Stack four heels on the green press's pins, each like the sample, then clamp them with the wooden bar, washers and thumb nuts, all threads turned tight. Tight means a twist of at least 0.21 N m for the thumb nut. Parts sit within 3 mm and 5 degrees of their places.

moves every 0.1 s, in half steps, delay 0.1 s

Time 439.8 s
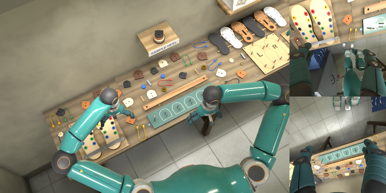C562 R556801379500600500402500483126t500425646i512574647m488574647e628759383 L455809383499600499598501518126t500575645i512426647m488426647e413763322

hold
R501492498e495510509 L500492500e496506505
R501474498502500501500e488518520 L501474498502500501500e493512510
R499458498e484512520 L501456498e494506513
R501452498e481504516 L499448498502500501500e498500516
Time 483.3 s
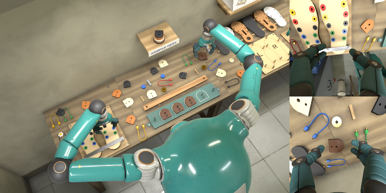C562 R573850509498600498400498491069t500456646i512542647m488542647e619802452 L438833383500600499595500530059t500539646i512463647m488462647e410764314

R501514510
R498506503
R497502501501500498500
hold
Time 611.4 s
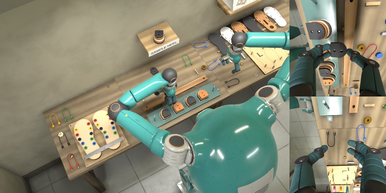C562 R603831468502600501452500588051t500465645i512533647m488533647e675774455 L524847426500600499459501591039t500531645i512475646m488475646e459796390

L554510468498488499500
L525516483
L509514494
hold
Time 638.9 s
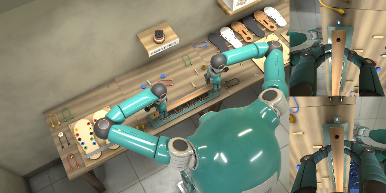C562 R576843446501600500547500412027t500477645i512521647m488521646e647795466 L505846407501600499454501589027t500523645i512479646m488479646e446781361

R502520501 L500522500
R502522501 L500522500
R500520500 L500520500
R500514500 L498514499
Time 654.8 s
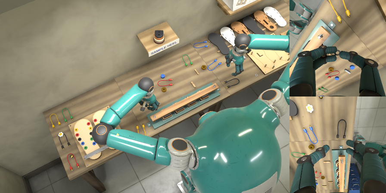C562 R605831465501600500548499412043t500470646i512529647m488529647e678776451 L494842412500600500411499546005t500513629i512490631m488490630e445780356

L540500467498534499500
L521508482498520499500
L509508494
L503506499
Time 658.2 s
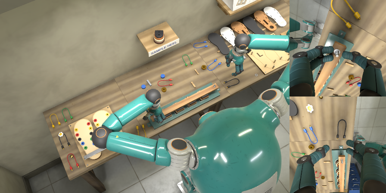C562 R605831465501600500548499412043t500470646i512529647m488529647e678776451 L498851404500600500423500564019t500519629i512483631m488483631e444785353

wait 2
Rt500493502i500507501m500507502
Rt500481504i500519503m500521504
Rt500465502i500535501m500531502
Rt500463498i500536499m500537498
Rt500475497i500524498
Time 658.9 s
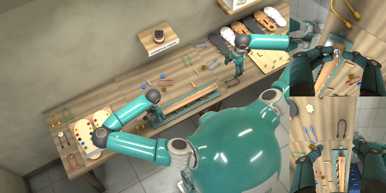C562 R605831465501600500548499412103t500439649i512560650m488558650e678776451 L498851404500600500423500564019t500519629i512483631m488483631e444785353

Rt500487497i500514497m500516497
Rt500493498
hold
Rt500503499i500497499m500496499
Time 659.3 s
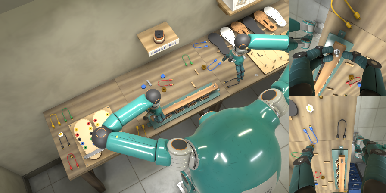C562 R605831465501600500548499412126t500425646i512573647m488574647e678776451 L498851404500600500423500564019t500519629i512483631m488483631e444785353

R500498500t500512500i500489500m500488500 L500492500
R500496500t500512500i500489500 L498478499
R500494500t500511500i500489500m500489500 L487450491
R502492501t500508500i500489500m500489500 L468428479
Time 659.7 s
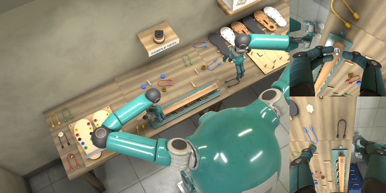C562 R605830465501600500548499412107t500437646i512561647m488562647e678776451 L497846403500600500423500564019t500519629i512483631m488483631e443782351

R504490500500504500500i500489500m500489500 L435432468
R510492499500506500500t500505500i500489500m500489500 L409448461
R519500500500508500500t500506499i500489499m500489499 L406460466
R527510503500512500500t500507499i500489494m500489495 L422470476
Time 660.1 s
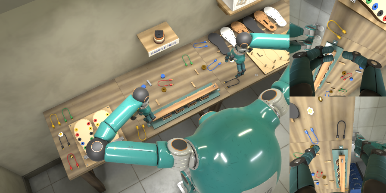C562 R608829465501600500544500410087t500445646i512548647m488548647e680774449 L480833396500600500423500564019t500519629i512483631m488483631e442771331

R532518506500514500500t500508500i500488490m500488491 L450492489
R536522507500514500500t500508499i500487485m500487485 L474510495
R536524507500514500500t500509496i500489489m500489488 L489512498
R538522508501514498500t500509492i500490493m500490492
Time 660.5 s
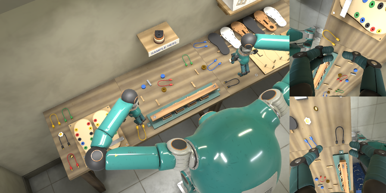C562 R615834466501600500534500406060t500455644i512531633m488532633e685770443 L473833394500600500423500564019t500519629i512483631m488483631e443769326

R538522508501512498500t500509489i500490497m500490497
R538522508500512500500t500512487i500488499m500488499
R538520510500514500500t500511491i500495500m500493500
R538518510500514500500t500509495i500495500m500495500
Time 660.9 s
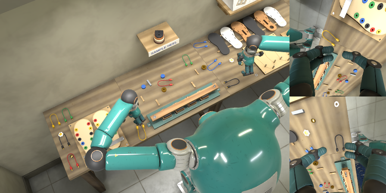C562 R624838468501600500525500403035t500469631i512520630m488520630e689765438 L473833394500600500423500564019t500519629i512483631m488483631e443769326

R540518509500512500500t500506499i500497500m500497500
R540516511500512500500t500505500m500497500
R540516511500514500500t500508500i500498500
R540516511500514500500t500506500
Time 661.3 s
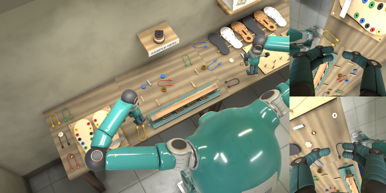C562 R632842471501600500515500401025t500476630i512518630m488517630e691760433 L473833394500600500423500564019t500519629i512483631m488483631e443769326

R540514511500514500500t500505500
R539514513500514500500t500500499i500499500m500499500
R539516513501514498500t500502498i500497499m500497499
R537516512501514498500t500501500i500499500m500499500
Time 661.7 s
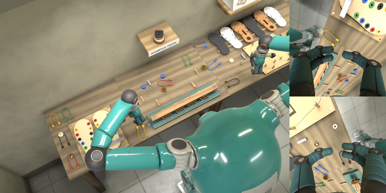C562 R641845474501600500504500400019t500480629i512516630m488516630e692757429 L473833394500600500423500564019t500519629i512483631m488483631e443769326

R533518512500512500500t500503499i500498499m500498499
R530522509500512500500t500501501i500501500m500502500
R523522508500510500500i500501501m500502501
R516520505500508500500
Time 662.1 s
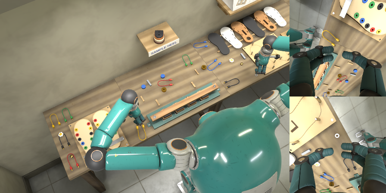C562 R647850476501600500495500400017t500482629i512516630m488516630e692756429 L473833394500600500423500564019t500519629i512483631m488483631e443769326

R509518504
R503516502500504500500
R502514501
R500510500
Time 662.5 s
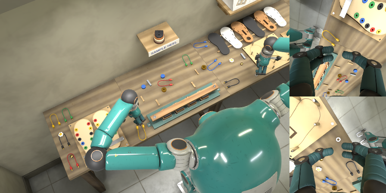C562 R649853476501600499492500400018t500482629i512517631m488517631e692758430 L473833394500600500423500564019t500519629i512483631m488483631e443769326

R500506500
R500506500
R502504501500502500500
R500502500
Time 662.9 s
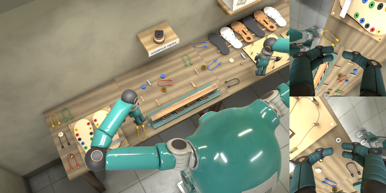C562 R649855477501600499491500400018t500482629i512517631m488517631e692759430 L473833394500600500423500564019t500519629i512483631m488483631e443769326

hold
hold
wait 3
R504512498
R507526497503500499500
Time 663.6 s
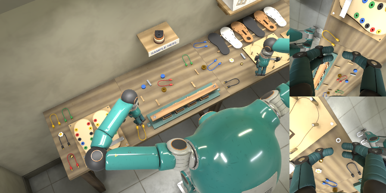C562 R649856476501600500491500400018t500482629i512517631m488517631e692759430 L473833394500600500423500564019t500519629i512483631m488483631e443769326

R507536497
R504540498
R503538499
R501534498
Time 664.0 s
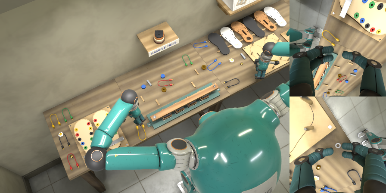C562 R650864476501600501491501400018t500482629i512517631m488517631e692763432 L473833394500600500423500564019t500519629i512483631m488483631e443769326

R501524498
R501514498
R500506500
hold
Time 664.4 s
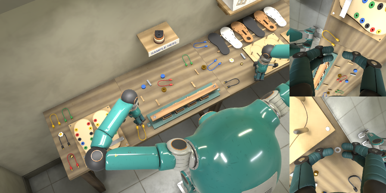C562 R650867476501600501491501400018t500482629i512516631m488517630e692765433 L473833394500600500423500564019t500519629i512483631m488483631e443769326

Rt500505500i500496500m500496500
Ri500495500m500495500
Rt500505500
Rt500504500i500495500m500496500
Ri500495501m500496501
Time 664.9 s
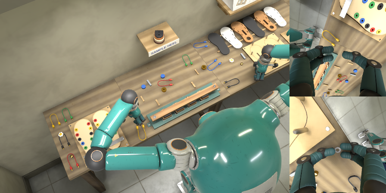C562 R650867476501600501491501400009t500487629i512512630m488512630e692765433 L473833394500600500423500564019t500519629i512483631m488483631e443769326

Rt500503501m500496501
Rt500498500i500495500m500501500
Rt500500499i500500499m500499500
Rt500502498i500499499m500498499
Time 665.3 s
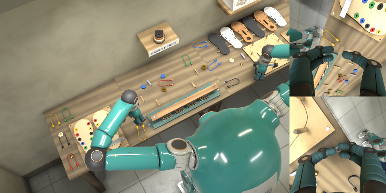C562 R650867476501600501491501400004t500488629i512507631m488511630e692765433 L473833394500600500423500564019t500519629i512483631m488483631e443769326

Rt500504498i500499499m500497499
Ri500498499
Rt500504498i500497499m500496499
Ri500498499
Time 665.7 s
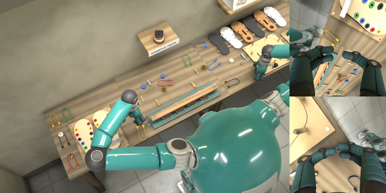C562 R650867476501600501491501400003t500488629i512506629m488511630e692765433 L473833394500600500423500564019t500519629i512483631m488483631e443769326

Rt500504498
hold
hold
R500500500
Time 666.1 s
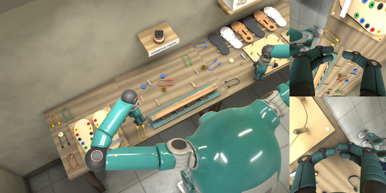C562 R650867476501600501491501400003t500488629i512505629m488511630e692765433 L473833394500600500423500564019t500519629i512483631m488483631e443769326

R500496500
R500492500i500500501m500494498
R499486502
R497478501
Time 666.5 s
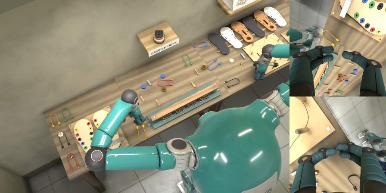C562 R650866476501600501491501400002t500489629i512505629m488511631e692764433 L473833394500600500423500564019t500519629i512483631m488483631e443769326

R494470498500498500500
R478460490500488500500
R454454480500476500500
R423458468499468502500
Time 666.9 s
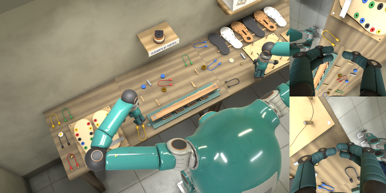C562 R645857474501600501500501400002t500489629i512505630m488511631e692760431 L473833394500600500423500564019t500519629i512483631m488483631e443769326

R403466459499462502500
R393470455500460500500t500504498m500493496
R392472454500460500500e473558554
R393470453499460502500 Le503492502
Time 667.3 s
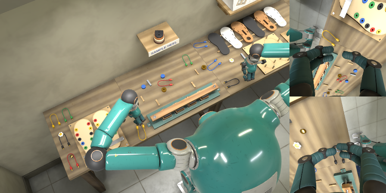C562 R623851464501600501529501404002t500489629i512505630m488511631e689769439 L473833394500600500423500564019t500519629i512483631m488483631e443769326

R391468451499462502500
R394466451500462500500
R395466452498462499500
R396464455497462501500
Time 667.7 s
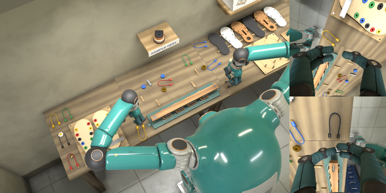C562 R599843453501600501556500417002t500489629i512505630m488511631e673784455 L473833394500600500423500564019t500519629i512483631m488483631e443768326

R402468456499462502500
R426482464500466500500
R451496476500474500500
R475506487499484502500
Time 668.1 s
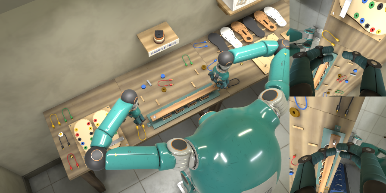C562 R583839446501600501575500434002t500489629i512505630m488511631e653790464 L473833394500600500423500564019t500519629i512483631m488483631e443768326

R492508495499492502500
R498506499i500501501m500492495
hold
hold
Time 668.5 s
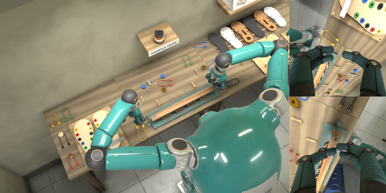C562 R581840445501600501578500437002t500489629i512505630m488511631e652791465 L473833394500600500423500564019t500519629i512483631m488483631e443768326

hold
hold
R503508509
R507518519
R506522520500502500500
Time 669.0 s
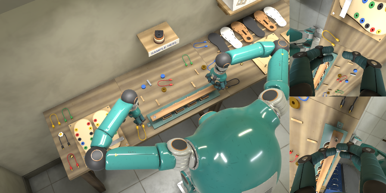C562 R582842447501600501578500437002t500489629i512505630m488511631e654792464 L473833394500600500423500564019t500519629i512483631m488483631e443768326

R504520517
R502518508
R502512501i500502502
R500508500
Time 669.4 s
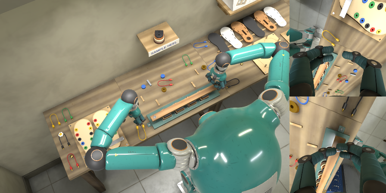C562 R583845449501600501577500436002t500489629i512505630m488511631e655793463 L473833394500600500423500564019t500519629i512483631m488483631e443768326

R500506500
R500506500
R500506500
R500506500
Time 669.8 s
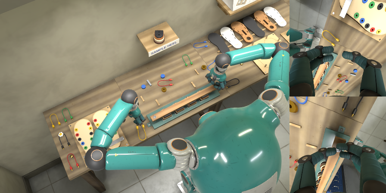C562 R583847449501600501577500436002t500489629i512505630m488511631e655794463 L473833394500600500423500564019t500519629i512483631m488483631e443768326

R500508500
R500510500
R500510500
R500510500
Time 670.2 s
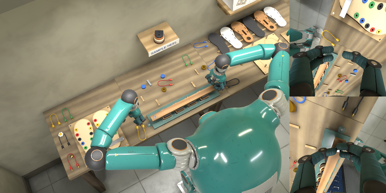C562 R583849449501600501577500436002t500489629i512505630m488511631e656795463 L473833394500600500423500564019t500519629i512483631m488483631e443768326

R500508500t500503498m500494496
Rt500501500i500501501m500498499
R500502500t500499500i500501500m500501500
Rt500498500i500503500m500502500
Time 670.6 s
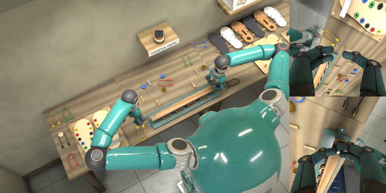C562 R583850449501600501577500436003t500488630i512505630m488511631e656796463 L473833394500600500423500564019t500519629i512483631m488483631e443768326

Rt500496500i500504500m500504500
Rt500492500i500511500m500508500
Rt500495500i500510500m500505500
hold
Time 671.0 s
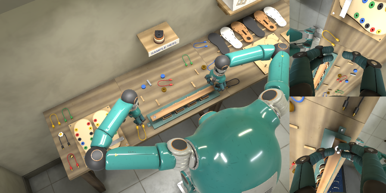C562 R583850449501600501577500436016t500482630i512513630m488517631e656796463 L473833394500600500423500564019t500519629i512483631m488483631e443768326

hold
hold
Ri500501500
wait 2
R500486500
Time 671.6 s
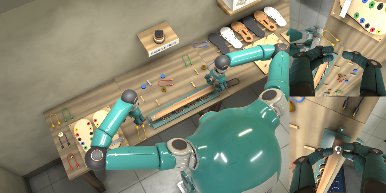C562 R583850449501600501577500436019t500482629i512517630m488517631e656796463 L473833394500600500423500564019t500519629i512483631m488483631e443768326

R500476500
R500476500
R500482500
R500490500
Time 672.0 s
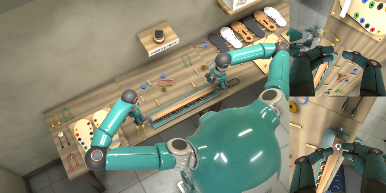C562 R583845449500600501577500436019t500482629i512517630m488517631e655793463 L473833394500600500423500564019t500519629i512483631m488483631e443768326

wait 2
Ri500500501
Rt500493507i500507507m500506506
Rt500477516i500524516m500524515
Rt500461517i500543516m500544516
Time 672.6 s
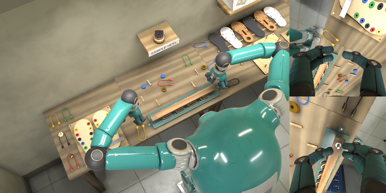C562 R583845449500600501577500436025t500478633i512521635m488520634e655793463 L473833394500600500423500564019t500519629i512483631m488483631e443768326

Rt500452509i500548509m500549509
Rt500467502
Rt500481498
Rt500492498i500506498m500506498
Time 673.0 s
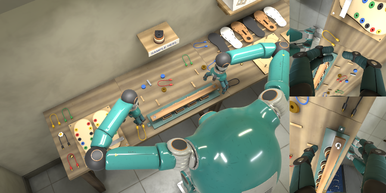C562 R583845449501600501577500436122t500431647i512570648m488570648e655793463 L473833394500600500423500564019t500519629i512483631m488483631e443768326

Ri500503499m500502499
Rt500503500i500497500m500497500
R500498500t500512500i500488500m500488500
R500494500m500488500
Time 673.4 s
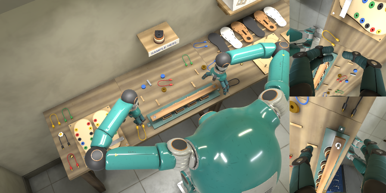C562 R583845449501600501577500436126t500428646i512571647m488571647e655793464 L473833394500600500423500564019t500519629i512483631m488483631e443768326

R500488500t500510499i500490499m500489499
R500482500t500507499i500490499m500489499
R498470503t500505500i500489500m500488500
R496464509500502500500t500505500i500488500m500487500
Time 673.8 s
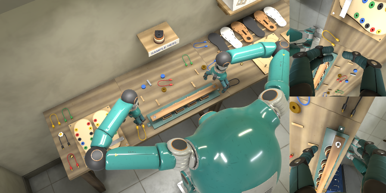C562 R583842449501600501577500436098t500441646i512556646m488556646e655791464 L473833394500600500423500564019t500519629i512483631m488483631e443768326

R492470523501508498500t500506500i500487500m500487500
R489480540501516498500t500508500i500488500m500488500
R486496551498522499500t500508500i500488500m500488500
R487506553500524500500t500509500i500488500m500488500
